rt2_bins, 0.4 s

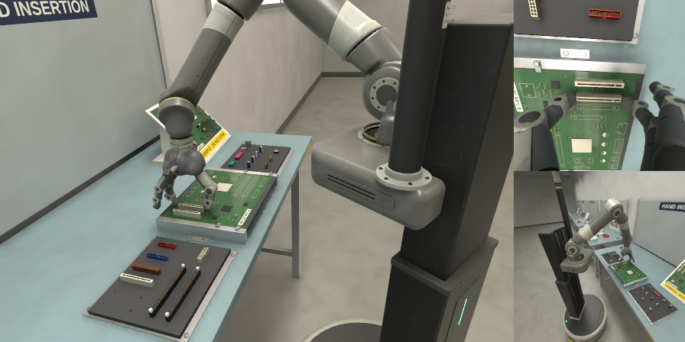R 470 322 69, 1 2 -100, 83 56 2, 79, tips 0 -53 176, 30 94 176, 0 49 178, -30 94 176. Base. Camera -322 658 575, 72 -53 -45, -61 -79 -6

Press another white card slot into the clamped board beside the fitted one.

0 128 128 125 128 128 128 147 128 134 127 128 130 127 128 120 126 128 130 127 128 128 128
